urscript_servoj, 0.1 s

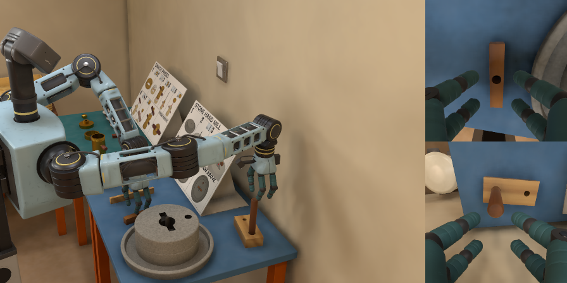R joints 96 29 -100 34 -81 90 114, 632 -342 192, 0 0 -100, 31 95 0, 33, tips 19 -25 131, 19 25 131, -19 25 131, -19 -24 131. L joints 115 -1 -132 103 -68 46 -5, 372 -16 61, 0 0 -100, -2 -100 0, 37, tips 19 26 131, 19 -26 131, -19 -27 131, -19 27 131. Torso joints 676. Base. Camera -311 -1269 1015, 56 70 -45, 79 -61 3
servoj([1.6777, 0.4986, -1.7400, 0.6015, -1.4219, 1.5743, 1.9822]) # right
rq_move(180) # right
set_thumb([0.019, -0.025, 0.131]) # right
set_index([0.019, 0.025, 0.131]) # right
set_middle([-0.019, 0.025, 0.131]) # right
set_ring([-0.019, -0.024, 0.131]) # right
servoj([2.0138, -0.0251, -2.3010, 1.7999, -1.1787, 0.8103, -0.0910]) # left
rq_move(172) # left
set_thumb([0.019, 0.026, 0.131]) # left
set_index([0.019, -0.026, 0.131]) # left
set_middle([-0.019, -0.027, 0.131]) # left
set_ring([-0.019, 0.027, 0.131]) # left
set_torso([0.676])
set_base([0.000, 0.000, 0.0000])

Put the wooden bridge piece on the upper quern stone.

servoj([1.6307, 0.5124, -1.7428, 0.6255, -1.4255, 1.5228, 1.9910]) # right
rq_move(200) # right
set_thumb([0.019, -0.020, 0.131]) # right
set_index([0.019, 0.019, 0.131]) # right
set_middle([-0.019, 0.020, 0.131]) # right
set_ring([-0.019, -0.018, 0.131]) # right
servoj([1.9586, -0.0523, -2.3390, 1.7680, -1.2158, 0.7648, -0.0769]) # left
rq_move(192) # left
set_thumb([0.019, 0.020, 0.131]) # left
set_index([0.019, -0.021, 0.131]) # left
set_middle([-0.019, -0.023, 0.131]) # left
set_ring([-0.019, 0.022, 0.131]) # left
set_base([0.000, 0.000, 0.0001])
